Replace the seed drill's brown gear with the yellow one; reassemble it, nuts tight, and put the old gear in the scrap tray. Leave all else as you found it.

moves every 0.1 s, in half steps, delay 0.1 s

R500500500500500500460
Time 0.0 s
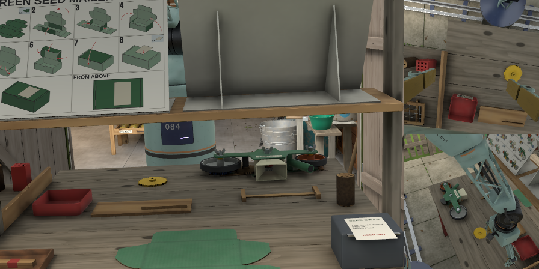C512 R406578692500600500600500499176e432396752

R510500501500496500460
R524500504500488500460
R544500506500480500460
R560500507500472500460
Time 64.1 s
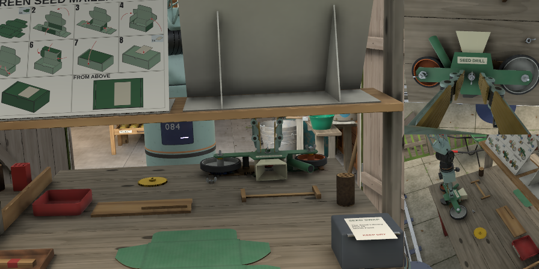C512 R547606706500600500404500527041e527411742

R500500500500578500500
R500500500500578500500
R500500500500578500500
R500500500500576500500
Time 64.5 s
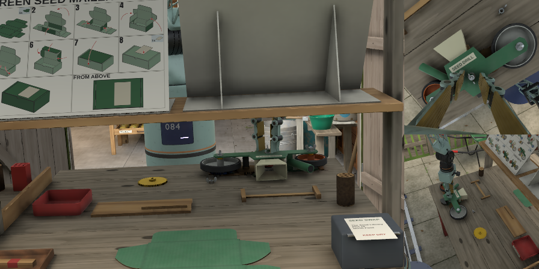C512 R547606706500600500431500572041e527411742

R500500500500576500500
R500500500500578500500
R500500500500578500500
R500500500500578500500
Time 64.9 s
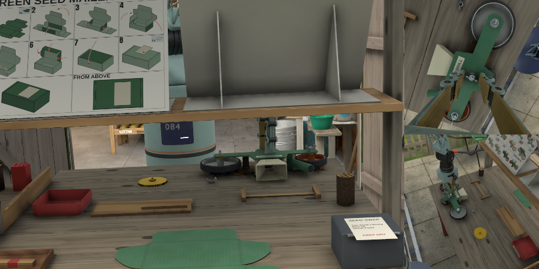C512 R547606706500600500484500599041e527411742

R500500500500578500500
R500500500500578500500
R500500500500578500500
R500500500500576500500
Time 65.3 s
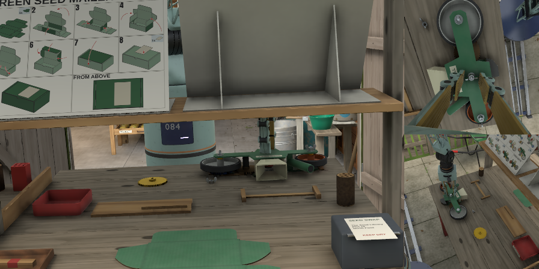C512 R547606706500600500543500590041e527411742

R500500500500576500500
R500500500500578500500
R500500500500578500500
R500500500500578500500
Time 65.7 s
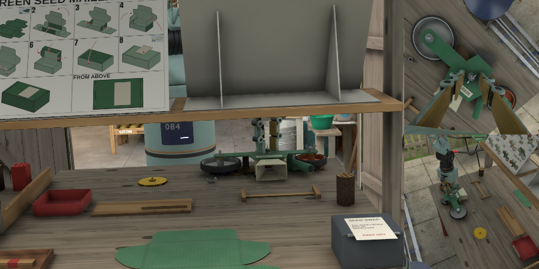C512 R547606706500600500586500550041e527411742

R500500500500578500500
R500500500500578500500
R500500500500578500500
R500500500500578500500
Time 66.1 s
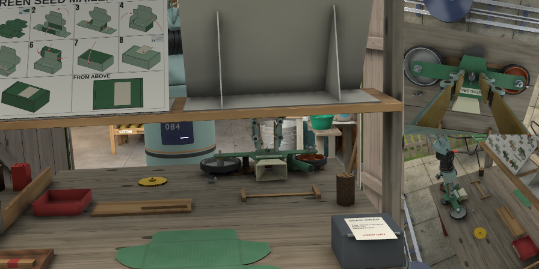C512 R547606706500600500600500492041e527411742

R500500500500576500500
R500500500500576500500
R500500500500578500500
R500500500500578500500
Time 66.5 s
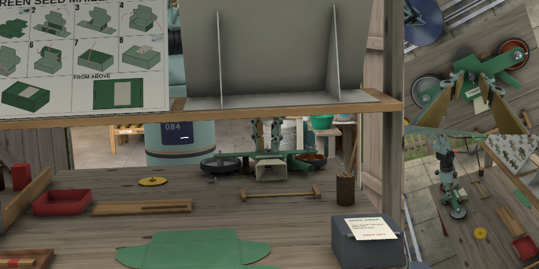C512 R547606706500600500578500437041e527411742

R500500500500578500500
R500500500500578500500
R500500500500576500500
R500500500498576500500
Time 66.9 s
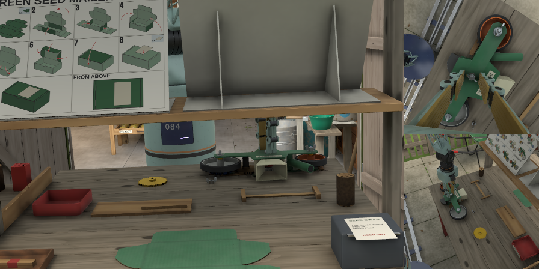C512 R547606706500600500521500402041e527411742

R500500500498578500500
R502498500500578500500
R500500500500576500500
R500500500500578500500
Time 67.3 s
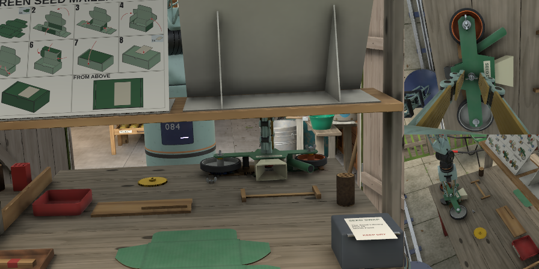C512 R547606706500600500468500405041e527411742

R500500500500578498500
R500500500500566498500
R500500500500538500500
hold
